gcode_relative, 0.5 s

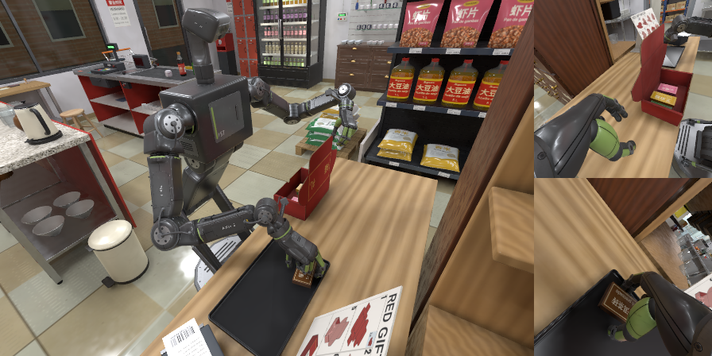R 509 -200 819, 4 -10 -99, 97 23 2, 68, tips 15 6 124, 24 88 125, 6 88 125, -10 40 66, -21 39 59. L 379 367 966, -26 -34 -91, -78 62 -1, 44, tips 15 -17 124, 23 -76 126, 6 -76 125, -10 -40 66, -21 -39 60. Base. Camera 722 -636 1477, -49 67 -56, 83 56 -7

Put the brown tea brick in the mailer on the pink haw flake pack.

T1 G91 G1 X0.5 Y-0.4 Z1.0 A0.0 B0.0 C0.0 S54.3
T1 M100 (thumb) 0.0 7.4 0.0
T1 M100 (index) 0.0 -8.2 0.0
T1 M100 (middle) 0.1 -7.9 0.1
